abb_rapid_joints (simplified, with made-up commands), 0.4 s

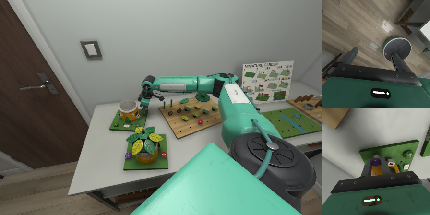R joints 77 55 -87 95 -96 69 -8, 641 -311 58, 17 18 -97, -74 68 0, 27. L joints 31 114 -19 121 115 -91 21, 359 503 314, 0 0 -100, 0 -100 0, 110. Torso joints 602. Base. Head -38 42. Camera 120 -51 600, 58 -46 -67, -61 -79 0
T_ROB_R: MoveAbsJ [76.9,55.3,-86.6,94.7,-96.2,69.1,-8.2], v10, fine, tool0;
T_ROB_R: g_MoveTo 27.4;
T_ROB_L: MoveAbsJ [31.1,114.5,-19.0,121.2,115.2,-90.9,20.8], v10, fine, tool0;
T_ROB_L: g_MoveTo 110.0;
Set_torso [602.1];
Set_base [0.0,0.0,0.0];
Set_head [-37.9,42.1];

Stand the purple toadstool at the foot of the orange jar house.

T_ROB_R: MoveAbsJ [77.3,55.2,-88.1,94.6,-96.3,67.7,-7.9], v20, fine, tool0;
T_ROB_R: g_MoveTo 17.9;
T_ROB_L: MoveAbsJ [31.1,114.5,-19.2,121.2,115.1,-90.8,20.8], v10, fine, tool0;
Set_torso [603.0];
